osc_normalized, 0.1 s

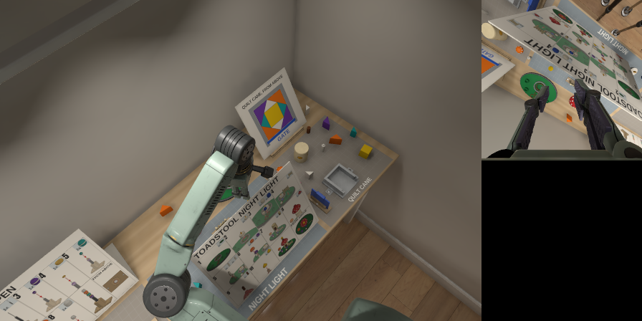R 581 -308 311, 6 -4 -100, -38 92 -6, 45. Base. Camera 288 -38 1119, 37 -36 -86, -81 -58 -11

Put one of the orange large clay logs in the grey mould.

[0.131, 0.064, -0.066, -0.008, 0.000, 0.088, 0.25, 0.000, 0.000, 0.000]
